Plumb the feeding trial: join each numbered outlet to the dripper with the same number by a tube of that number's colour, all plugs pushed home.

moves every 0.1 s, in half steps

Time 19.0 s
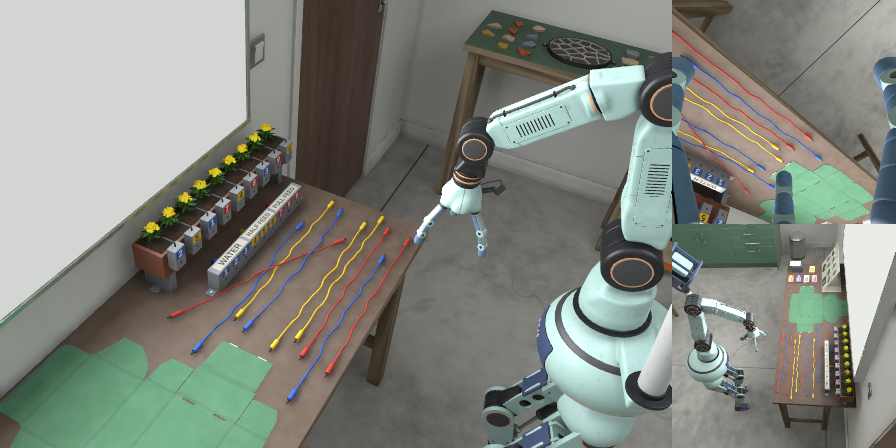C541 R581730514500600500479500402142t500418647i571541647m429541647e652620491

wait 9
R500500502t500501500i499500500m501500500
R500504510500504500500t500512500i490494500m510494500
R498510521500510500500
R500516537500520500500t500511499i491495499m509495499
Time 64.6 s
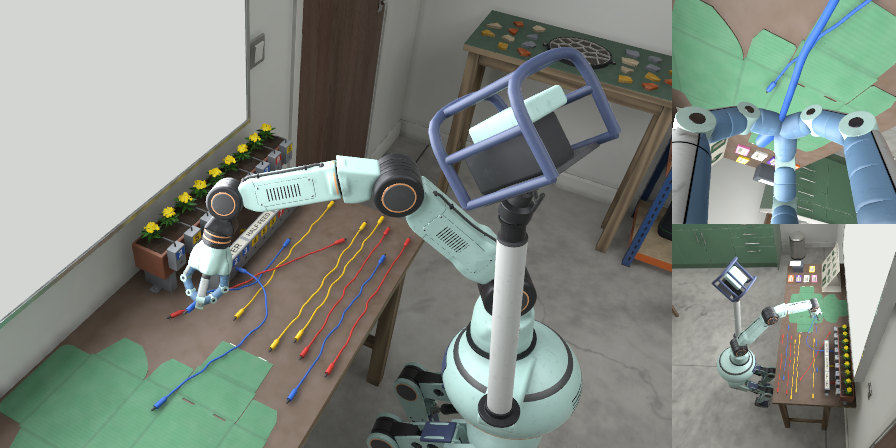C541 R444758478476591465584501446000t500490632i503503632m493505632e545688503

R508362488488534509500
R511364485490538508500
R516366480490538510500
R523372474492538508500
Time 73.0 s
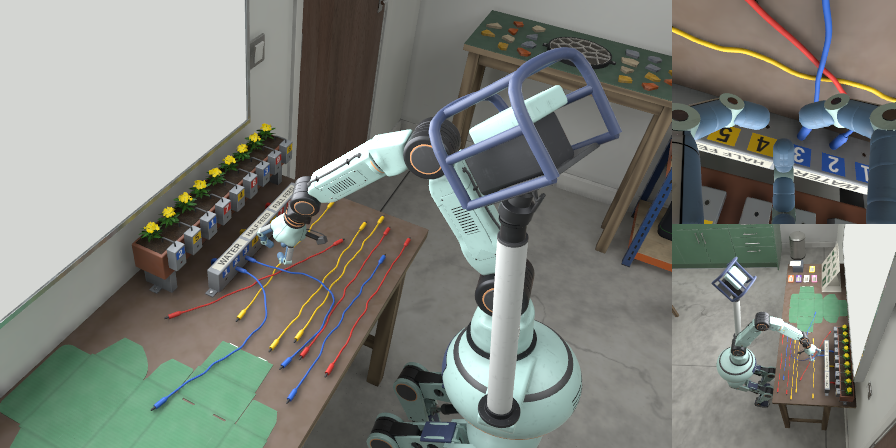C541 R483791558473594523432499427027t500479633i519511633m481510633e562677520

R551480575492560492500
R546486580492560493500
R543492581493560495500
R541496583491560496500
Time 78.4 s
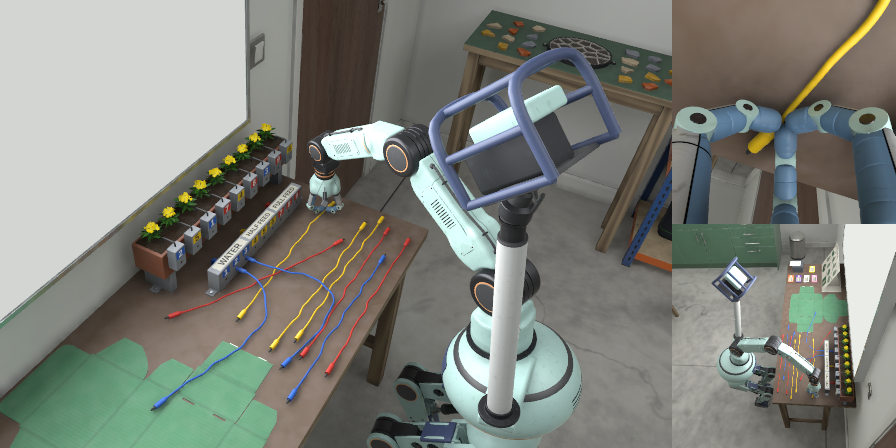C541 R513807621507599512413500549002t500488635i509505634m496504633e558703555

Rt500508494i491495493m506495494
Rt500518487i479488482m517489482
Rt500525478i472484468m525485468
Rt500522481i475486473m523486473
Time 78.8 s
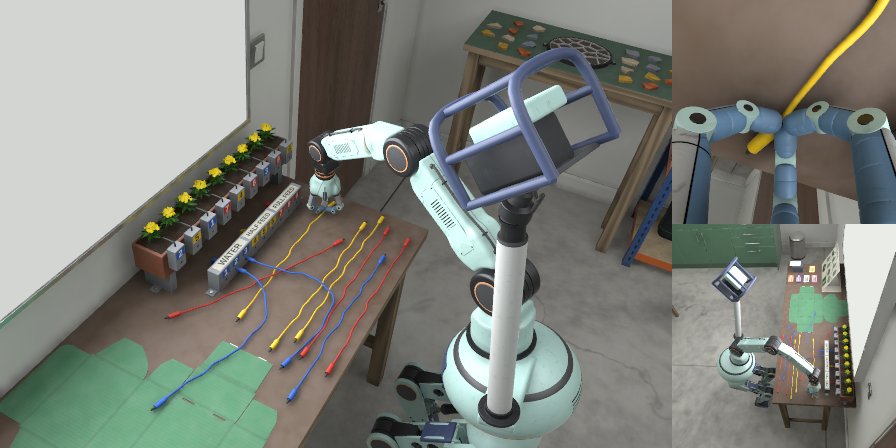C541 R513808621507599512413500549000t500490634i507504633m497504632e558703555

Rt500518486i479488480m519487480
Rt500515489i483490485m515489485
hold
R500502500
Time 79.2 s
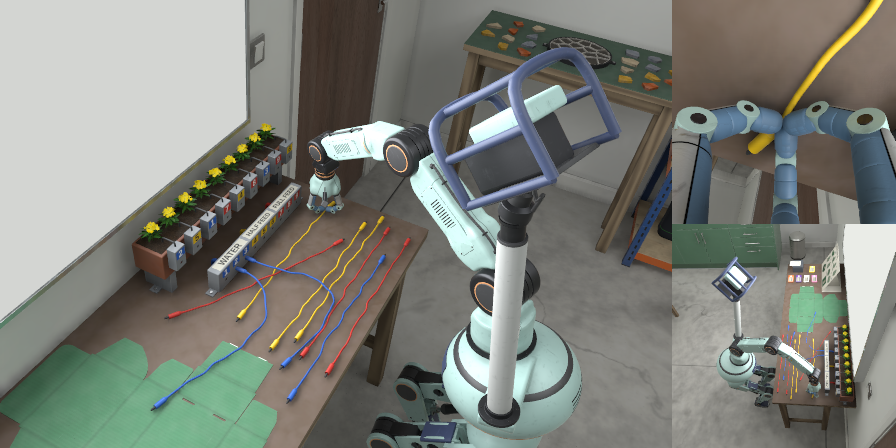C541 R513808621507599512413500549000t500490634i507504633m497504633e558703555

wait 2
Rt500517486i480488481m518488481
Rt500520483i477487476m521486476
Rt500522480i475486472m523485472
Rt500524478i473484468m525483468
Rt500526475i471483464m527482463
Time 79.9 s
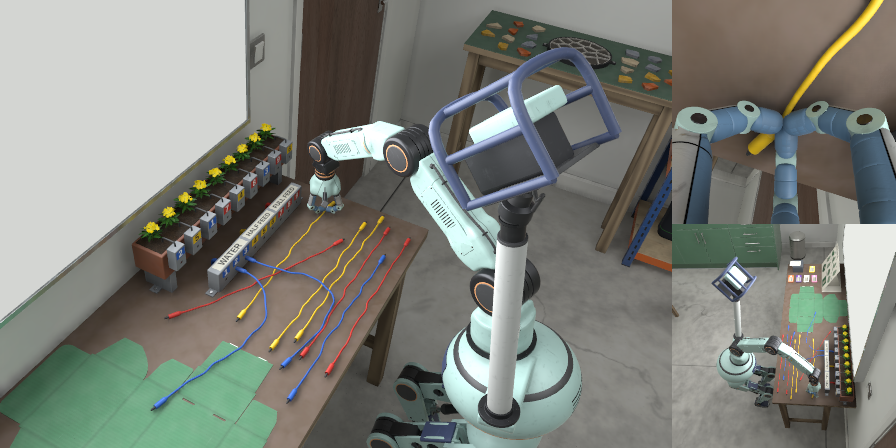C541 R513808621507599512413500549000t500490634i507504633m497504632e558703555

Rt500527474i470483462m528482461
hold
R500500500
R500496500
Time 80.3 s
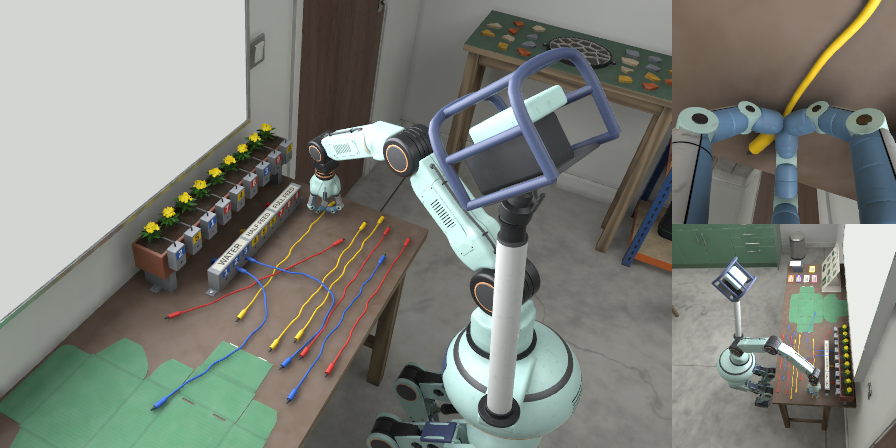C541 R513808621507599512413500549000t500491634i507504633m497504632e558703555

R500488500t500525475i471483464m527482464
R500478500t500522480i474485471m524483471
R500470502t500519484i477487477m521485477
R500466502t500516487i481489482m517487482
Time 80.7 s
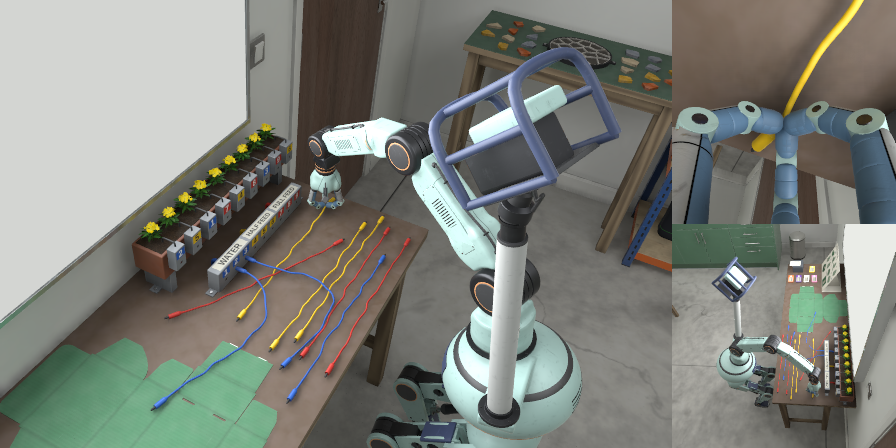C541 R513802621507599512413500549000t500490634i507504633m497504633e559701554

R500476500t500515488i483490484m516488484
R500490500
R500498500
hold
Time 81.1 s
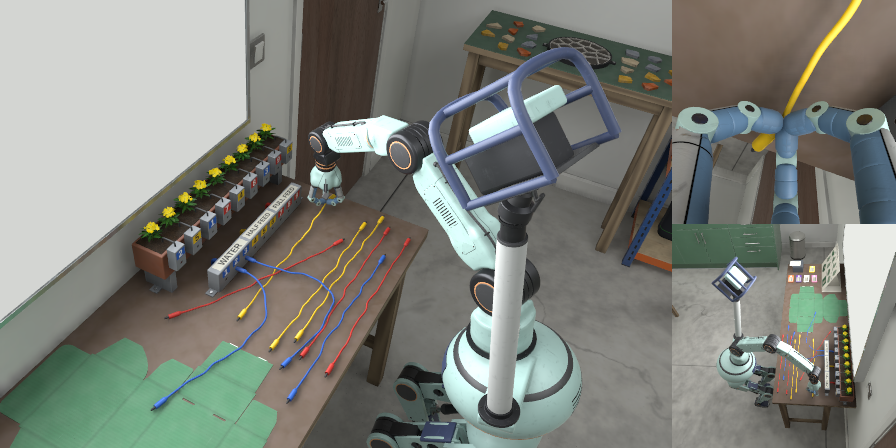C541 R513800621507599512413500549000t500490634i507504633m497504633e560700553

hold
hold
hold
R497494495500496500500
R493488485500488500500
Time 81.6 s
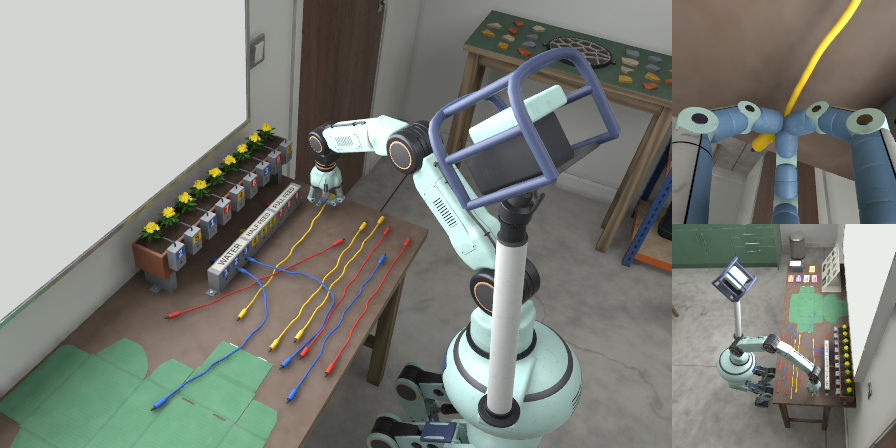C541 R513800621507599512412500548000t500490634i507504633m497504633e560699553

R490482475500478500500
R486480466500468500500
R483478459502456500500
R481480451502448500500
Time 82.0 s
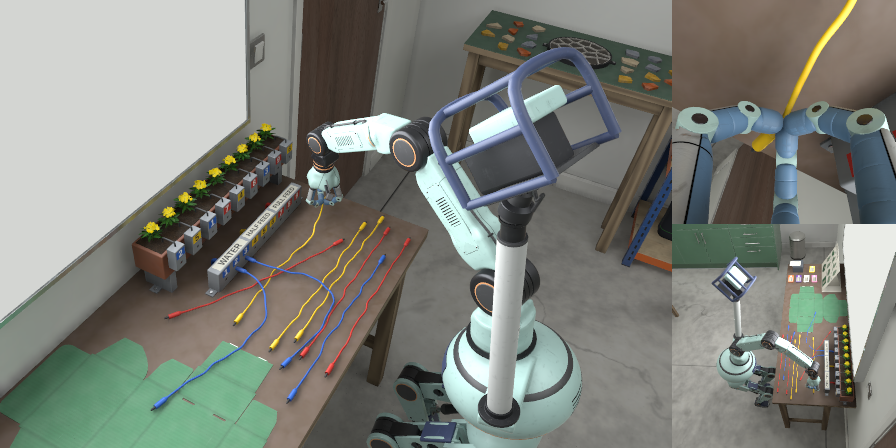C541 R510796614504599514403500525000t500490634i507504633m497504633e561693548

R480484449502444500500t500516487i481489482m517487482
R482490449500444500500t500519484i478487478m520486478
R480494449500444500500t500521482i476486474m523484474
R480496449500444500500t500523479i473484469m525483469
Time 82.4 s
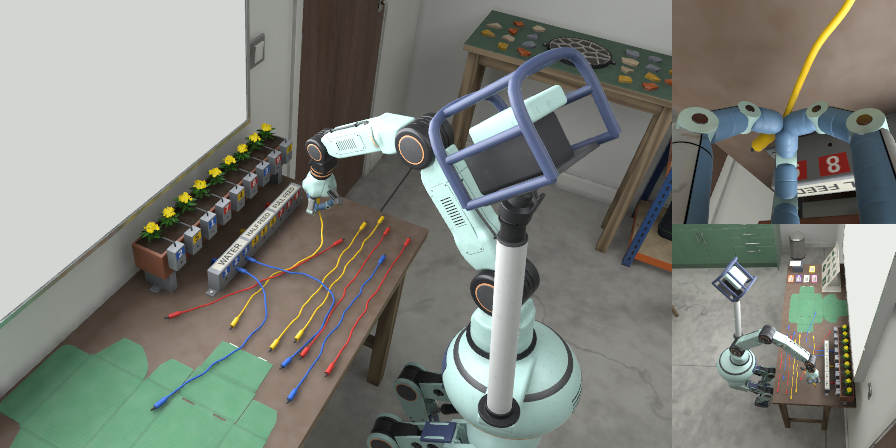C541 R506793603497599516401500483000t500490634i507504633m497504633e562686541

R478498448500444500500t500525476i471483465m527482465
R479500449500442500500t500527473i470482460m529481460
R479502449500444502500
R477504450500444502500
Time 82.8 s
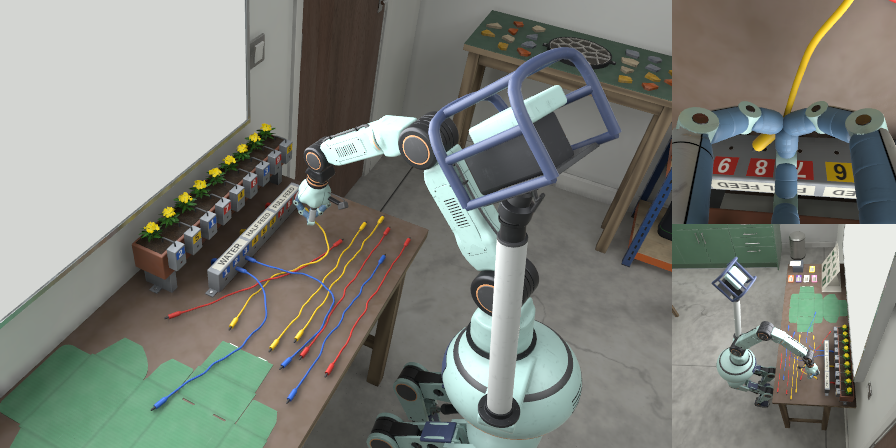C541 R501793591490599514418500443000t500491634i507504633m497504633e563683535

R475506450500444502500
R473508453500444502500
R471512451500450502500
R465516453500456502500
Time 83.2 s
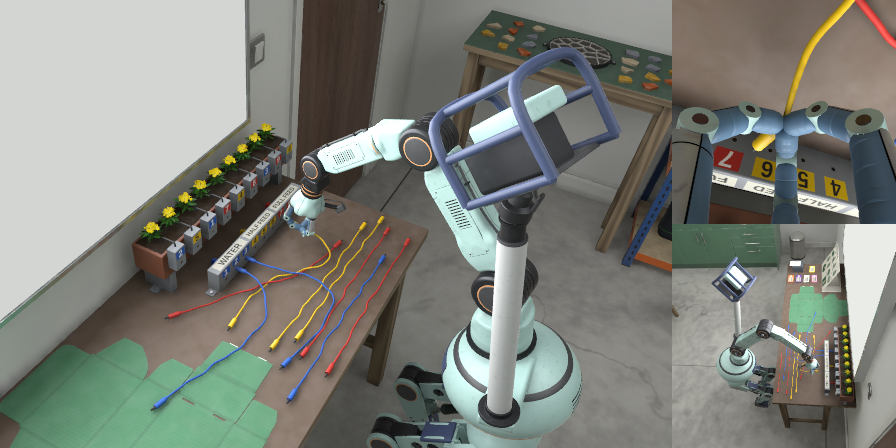C541 R495795580484598510447500415000t500491634i507504633m497504633e562682532

R461520455500468500500t500526475i471483463m528481463
R461520464500480500500t500523479i473484470m525483469
R463520473500490500500t500520483i477486476m522485476
R470516484t500517486i480488481m518487481
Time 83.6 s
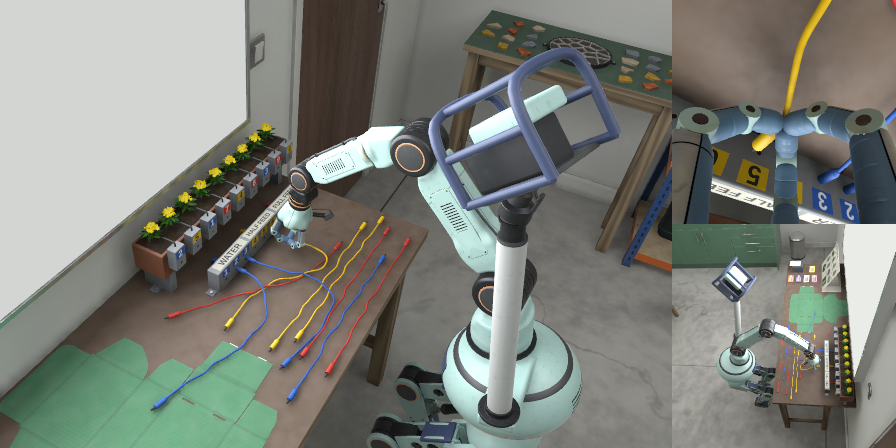C541 R486799572483598507463500407000t500491634i507504633m497504633e557685531

R480512492t500515488i482490484m516488484
R489508496500500502500
hold
hold
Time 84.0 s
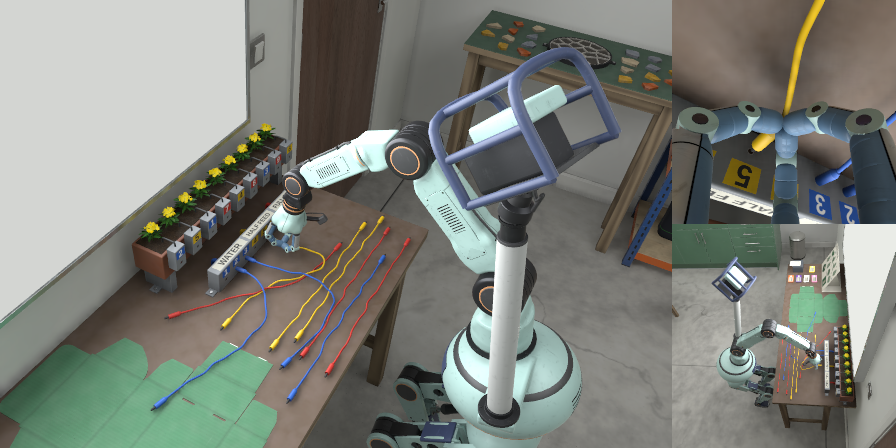C541 R484801571482598507463500407000t500490635i507504633m497504633e555687531

R500500500
hold
hold
hold
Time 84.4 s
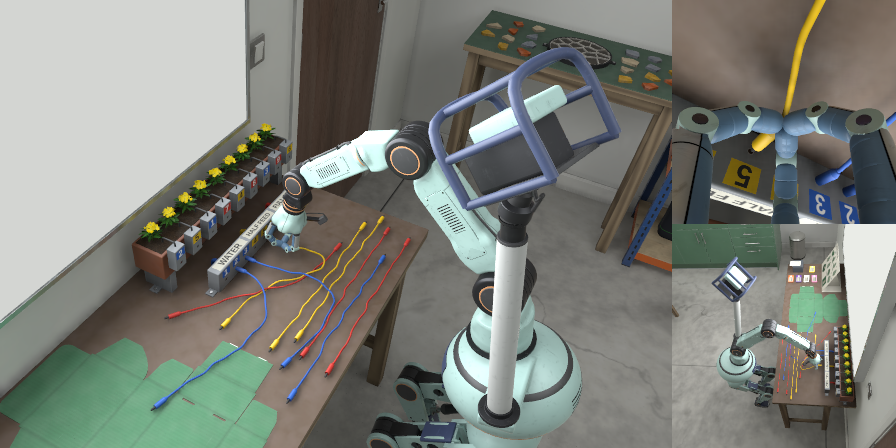C541 R483801571482598507463500407000t500490635i507504633m497504633e555687531

hold
R500500502500496500500
R499500504500494500500
R497502505
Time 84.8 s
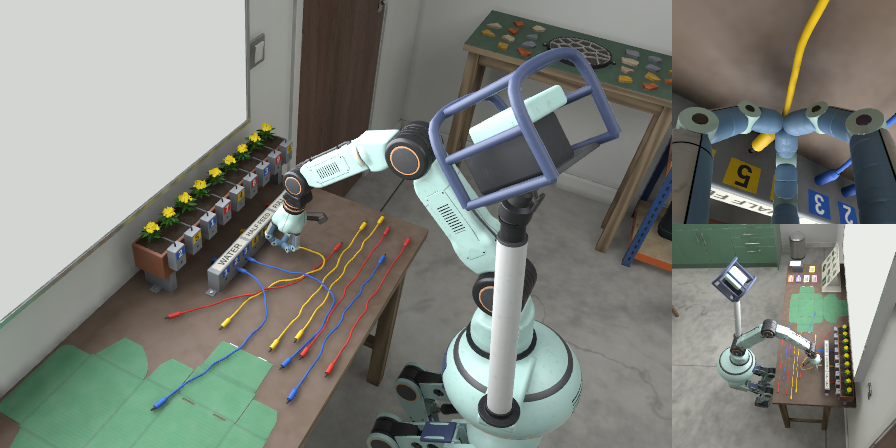C541 R483801571482598507465500406000t500490635i507504633m497504633e555687531

R493504504
R492506502
R492506500
R492504500500500502500
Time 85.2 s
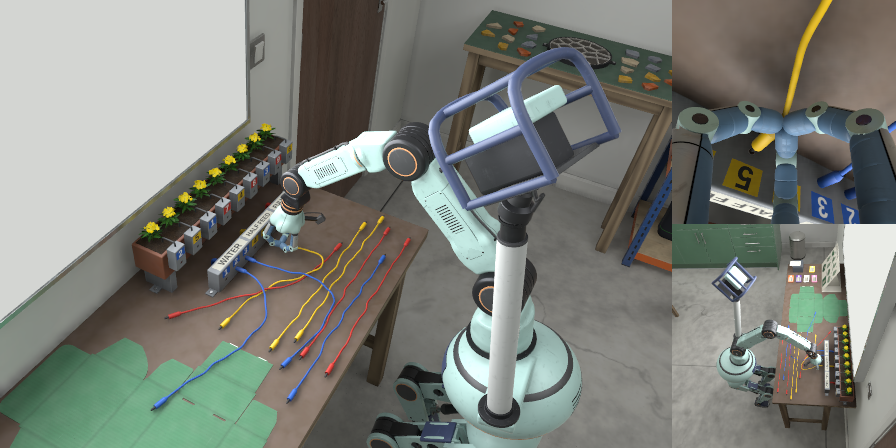C541 R482802572482598507466500406000t500490635i507504633m497504633e554688532

R492504502501500504500
R493502504504500507500
R491498504507500511500
R488496503507500515500
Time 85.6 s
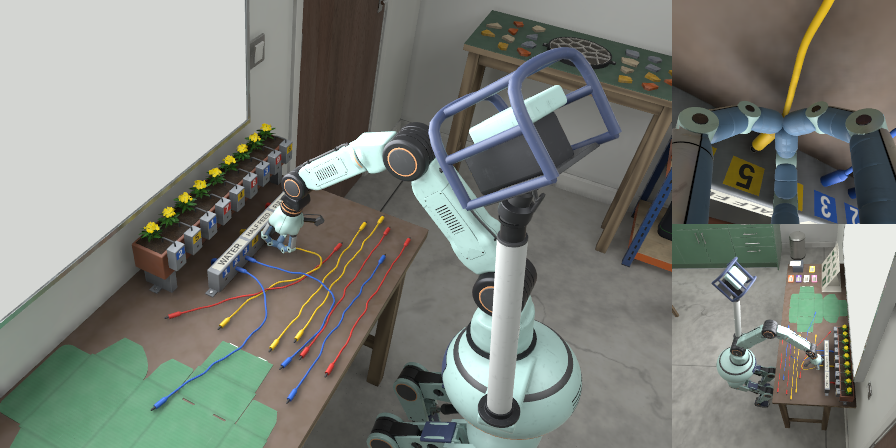C541 R480802572477597509466501406000t500490635i507504633m497504633e554688532

R488498503507500515500t500518485i479488479m519486479
R487498505507500515500t500520482i477486475m522485475
R485500507507500513500t500522480i474485471m524484471
R484498510507500513500t500524477i472484467m526482466
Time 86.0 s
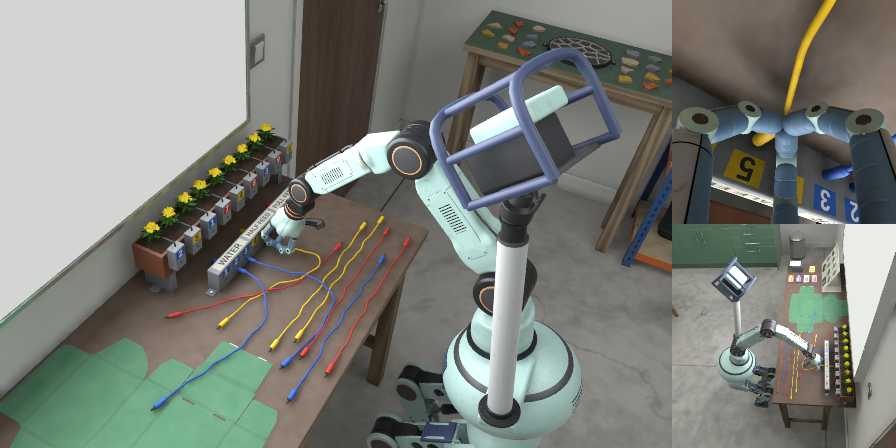C541 R479802572468594514465502406000t500490634i507504633m497504633e556686531

R482496510505498513500t500526474i471483462m528481462
Rt500527473i470482460m529481460
R482496510503500503500
hold
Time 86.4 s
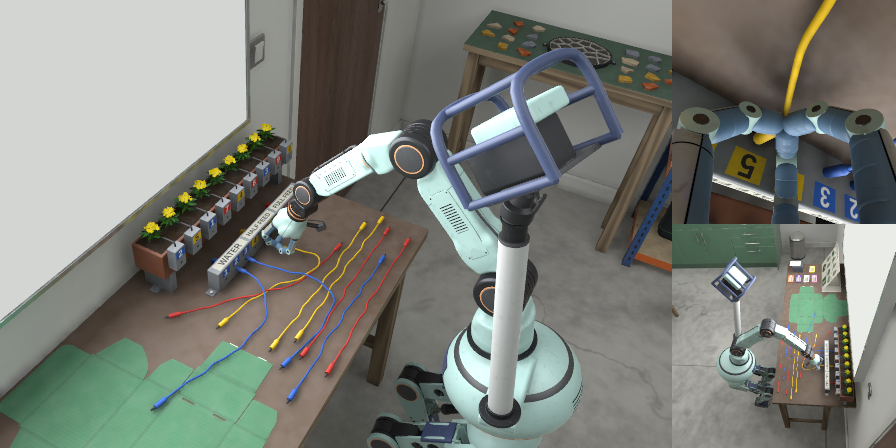C541 R479802573463592515466502406000t500491634i507504633m497505633e556685531

hold
hold
hold
hold
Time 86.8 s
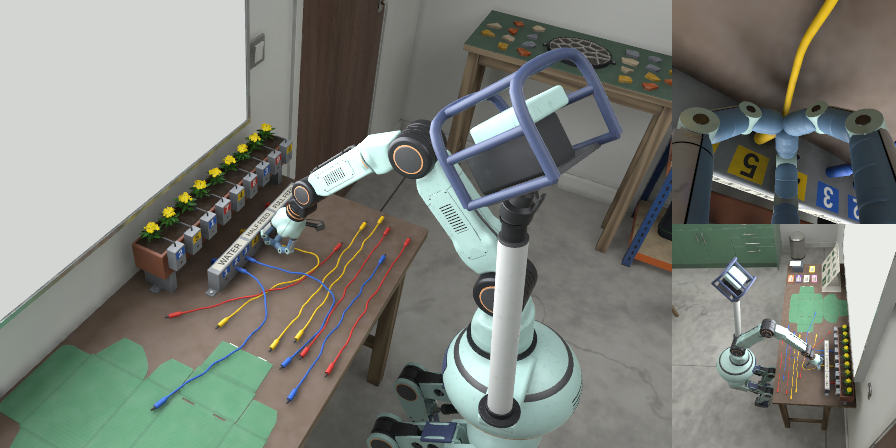C541 R478802573463592516465502406000t500491634i507504633m497505633e556686531

hold
R494498501i470482461
R502500498500500500500t500519481i477486473m521485473
R503500497t500502492i495497491m503496491
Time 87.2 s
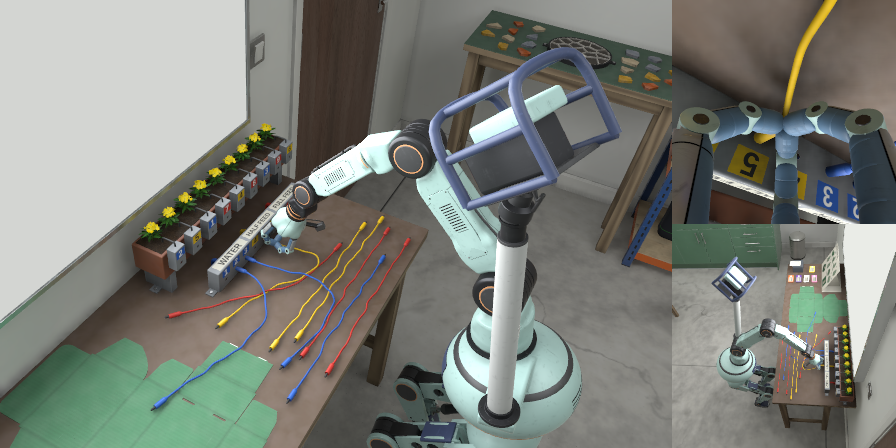C541 R478802573463592516465502406000t500491634i507504633m497505633e557685530

R503500497t500489498i510505499m487505499
R505498497t500488499i513507500m484507500
R509494496t500487501i514509502m485508503
R513486495500502500500t500495501i507504502m492504502
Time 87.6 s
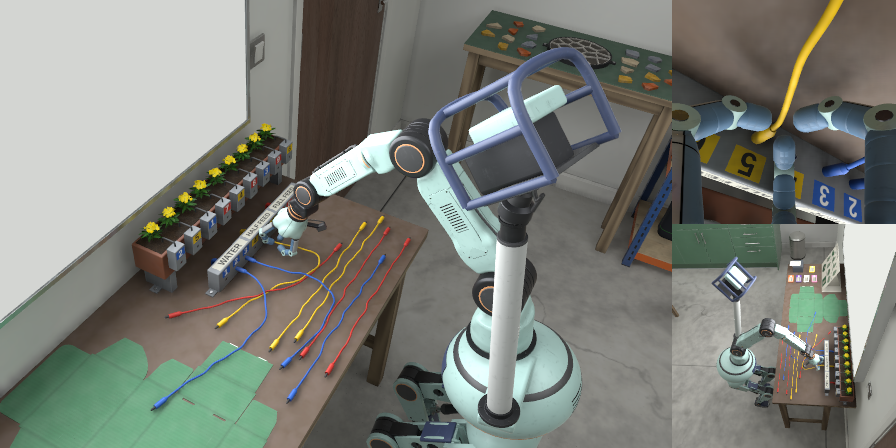C541 R479802572463592516465502406024t500479632i517510632m484510632e557684530

R521478493500506500500i502501501m498501501
R535468492500516498500t500502500
R546462494497528497500i499500500
R555462498494542493500i499500500
